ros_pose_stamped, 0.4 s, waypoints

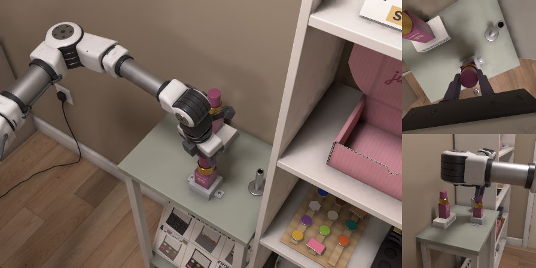R 707 -218 144, 20 0 -98, 0 -100 0, 36. Camera 217 -721 1095, 43 46 -77, 73 -68 0
pose: {position: {x: 0.7067, y: -0.2177, z: 0.1444}, orientation: {x: -0.995, y: -0.002, z: -0.102, w: 0.002}}
gripper: {position: 0.0360}

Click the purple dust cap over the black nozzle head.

pose: {position: {x: 0.7063, y: -0.2180, z: 0.1445}, orientation: {x: -0.995, y: -0.002, z: -0.101, w: 0.007}}
gripper: {position: 0.0587}
